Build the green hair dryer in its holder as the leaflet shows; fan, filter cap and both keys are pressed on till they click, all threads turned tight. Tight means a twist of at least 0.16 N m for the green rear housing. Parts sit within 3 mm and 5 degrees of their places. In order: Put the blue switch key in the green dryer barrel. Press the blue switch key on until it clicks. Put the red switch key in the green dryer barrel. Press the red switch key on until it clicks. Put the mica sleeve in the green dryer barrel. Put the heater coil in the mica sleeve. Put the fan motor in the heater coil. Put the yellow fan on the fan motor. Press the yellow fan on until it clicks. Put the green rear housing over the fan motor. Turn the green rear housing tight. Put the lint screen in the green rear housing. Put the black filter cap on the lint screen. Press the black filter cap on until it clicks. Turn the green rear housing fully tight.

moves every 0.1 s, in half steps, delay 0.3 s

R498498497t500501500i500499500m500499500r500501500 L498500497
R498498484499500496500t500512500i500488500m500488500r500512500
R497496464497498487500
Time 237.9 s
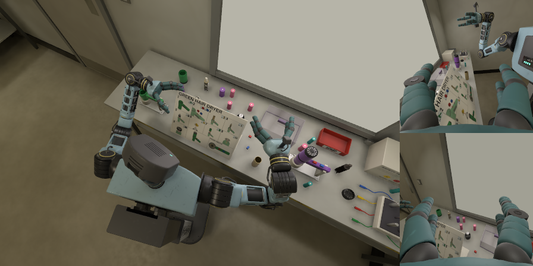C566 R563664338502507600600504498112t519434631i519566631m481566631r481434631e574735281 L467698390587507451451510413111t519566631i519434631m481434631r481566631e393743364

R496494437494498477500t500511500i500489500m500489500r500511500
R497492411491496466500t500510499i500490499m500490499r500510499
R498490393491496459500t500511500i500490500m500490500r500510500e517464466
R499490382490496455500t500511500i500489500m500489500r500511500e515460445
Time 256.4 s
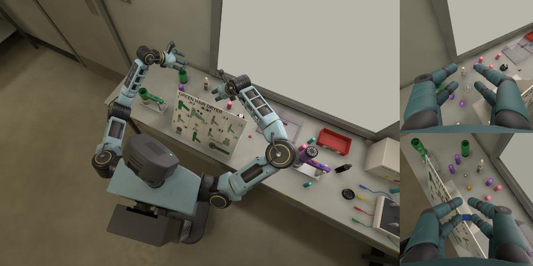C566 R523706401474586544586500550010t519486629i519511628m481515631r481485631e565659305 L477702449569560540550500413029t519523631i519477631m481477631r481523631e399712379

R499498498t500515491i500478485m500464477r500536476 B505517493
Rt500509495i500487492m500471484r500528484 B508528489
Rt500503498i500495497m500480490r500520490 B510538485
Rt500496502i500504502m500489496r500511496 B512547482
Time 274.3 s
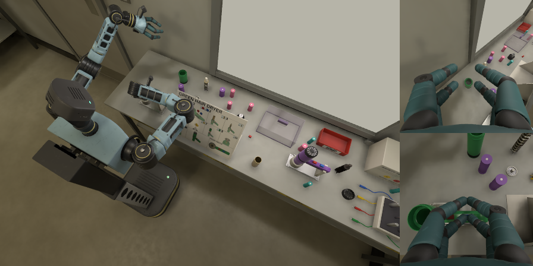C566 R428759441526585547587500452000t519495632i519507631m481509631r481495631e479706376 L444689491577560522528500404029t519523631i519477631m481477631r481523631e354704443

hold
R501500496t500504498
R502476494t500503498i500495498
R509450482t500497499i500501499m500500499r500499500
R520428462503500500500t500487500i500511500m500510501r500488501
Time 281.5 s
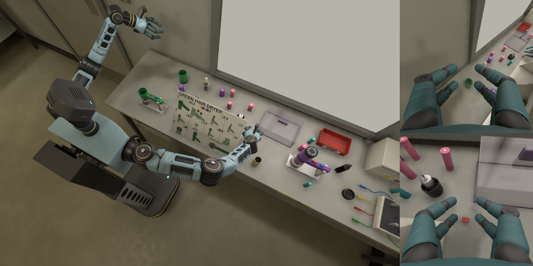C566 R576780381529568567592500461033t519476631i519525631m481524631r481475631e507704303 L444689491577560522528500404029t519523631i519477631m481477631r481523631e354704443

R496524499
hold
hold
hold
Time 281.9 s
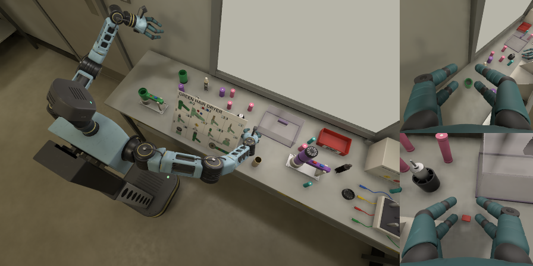C566 R575788382529568567592500461033t519476631i519525631m481524631r481475631e507708306 L444689491577560522528500404029t519523631i519477631m481477631r481523631e354704443

hold
Rt500512500i500488500m500488500r500512500
hold
Rt500506500i500494500m500495500r500506500
Rt500509497i500485495m500485495r500515495
Rt500517491i500473486m500472485r500528485
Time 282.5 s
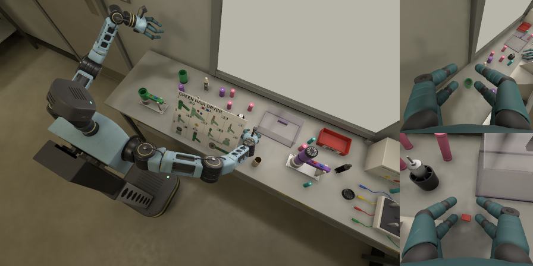C566 R575789382529568567592500461030t519477631i519524631m481523631r481477631e507709307 L444689491577560522528500404029t519523631i519477631m481477631r481523631e354704443

Rt500522488i500468480m500465479r500534479
Rt500513492i500479487m500469482r500531482
Rt500506497i500489494m500477488r500523488
Rt500499500i500499499m500486494r500513494
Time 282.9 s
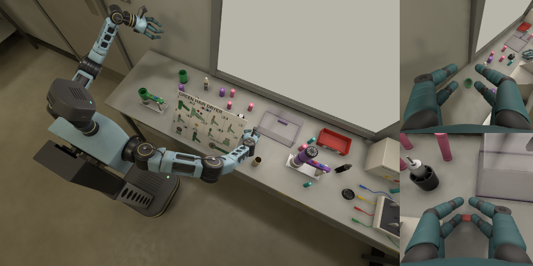C566 R575789382529568567592500461000t519492628i519507628m481515631r481486631e507709307 L444689491577560522528500404029t519523631i519477631m481477631r481523631e354704443

Rt500493503i500509503m500496499r500504499
Rt500493503i500510503m500497499r500503499
Ri500508503m500496499
Rt500505498i500493497m500484493r500515494
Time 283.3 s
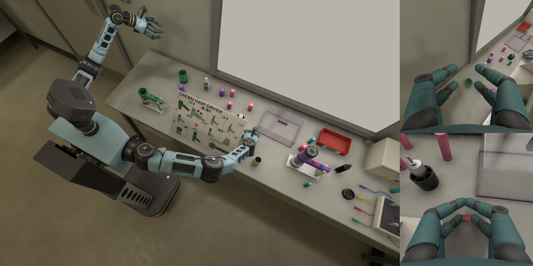C566 R575789382529568567592500461000t519492627i519505626m481515631r481486630e507709307 L444689491577560522528500404029t519523631i519477631m481477631r481523631e354704443

Rt500515492i500478488m500472485r500527485
Rt500521488i500470481m500464477r500535478
R498494499t500514492i500479486m500466479r500533479
R498474499t500508496i500488493m500473486r500526486
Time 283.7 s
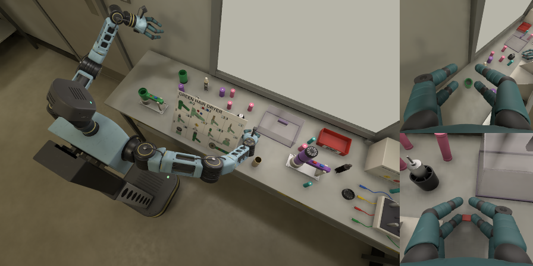C566 R575789382529568567592500461004t519489629i519509628m481515631r481486631e507709307 L444689491577560522528500404029t519523631i519477631m481477631r481523631e354704443

R501452493t500501499i500497498m500482492r500517492
R513428474t500495502i500507502m500492497r500508497
R525416451t500492503i500511504m500497499r500503499
R535408429t500493503
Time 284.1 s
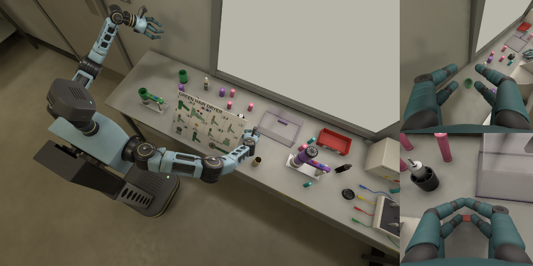C566 R576787382529568567592500461000t519493627i519504625m481514630r481486630e507709307 L444689492577560522528500404029t519523631i519477631m481477631r481523631e354704443

R538404416500502500500t500505498i500494497m500482492r500517493
R522400410t500518491i500475485m500467481r500532482
R496396414t500528482i500462470m500456466r500543466
R463394423t500520487i500472478m500458468r500542468
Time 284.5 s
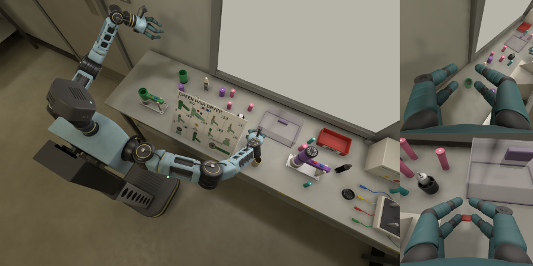C566 R580774374529568567592500461011t519486630i519512629m481516631r481485630e506704300 L444689491577560522528500404029t519523631i519477631m481477631r481523631e354704443

R437394431500502500500t500513492i500480486m500464476r500536476
R419396442t500507496i500488493m500471484r500528484
R407400450t500501499i500496498m500479490r500520490
R399402464t500495502i500506502m500489495r500511495e429494422
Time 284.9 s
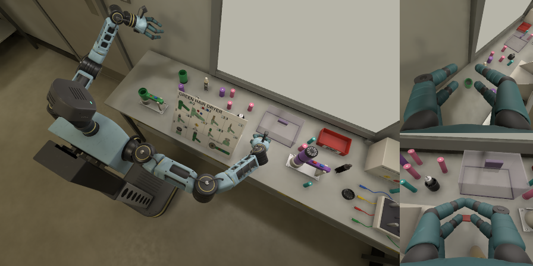C566 R579758360530568567591500460000t519494626i519503624m481514630r481487630e500702286 L444689491577560522527500404029t519523631i519477631m481477631r481523631e354704443

R392406476t500490504i500514505m500497499r500503499e432492431
R387410493i500513505e437494444
R381416506502500501500t500505498i500493497m500480491r500520491
R378422519t500522488i500471481m500464477r500536477
